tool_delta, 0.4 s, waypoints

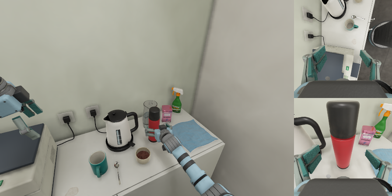R 56 557 613, -24 36 90, 97 1 26, 120. L -372 296 341, 5 95 29, 52 22 -82, 96. Camera 706, 0 50 86, 100 0 0

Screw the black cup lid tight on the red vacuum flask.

R506500449 L500500500500500500500
